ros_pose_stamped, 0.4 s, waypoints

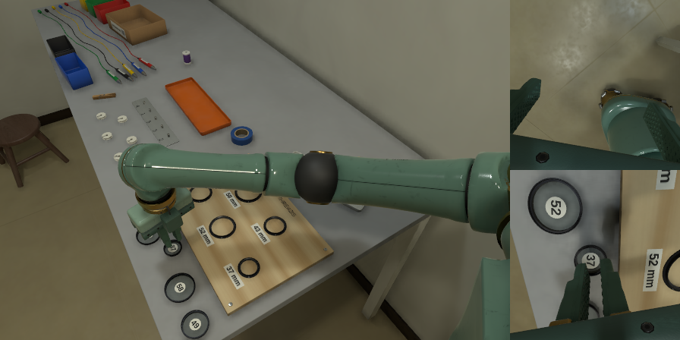R 646 -166 39, -1 -1 -100, -42 -91 1, 13. L 483 377 71, 0 0 -100, 0 -100 0, 110. Camera 319 141 658, 28 -64 -72, -92 -39 -2
right_pose: {position: {x: 0.6460, y: -0.1664, z: 0.0387}, orientation: {x: 0.976, y: -0.218, z: -0.002, w: 0.005}}
right_gripper: {position: 0.0134}
left_pose: {position: {x: 0.4828, y: 0.3773, z: 0.0712}, orientation: {x: 1.000, y: 0.001, z: -0.001, w: 0.000}}
left_gripper: {position: 0.1100}

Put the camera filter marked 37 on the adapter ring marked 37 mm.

right_pose: {position: {x: 0.6477, y: -0.1637, z: 0.0384}, orientation: {x: 0.996, y: -0.086, z: -0.003, w: 0.003}}
right_gripper: {position: 0.0483}
left_pose: {position: {x: 0.4829, y: 0.3773, z: 0.0706}, orientation: {x: 1.000, y: 0.001, z: -0.002, w: 0.000}}
